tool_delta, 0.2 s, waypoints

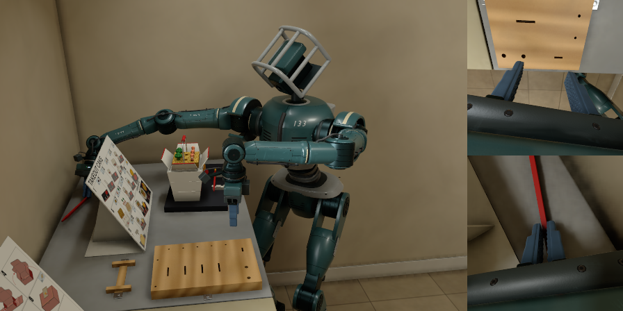R -599 806 1567, -11 82 -57, -98 0 19, 8. L -12 662 1132, -1 100 0, 8 0 100, 60. Base. Camera 836, -1 38 92, 100 2 0

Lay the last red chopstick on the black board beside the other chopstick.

R508496480500500500501 L500500500 B500500500
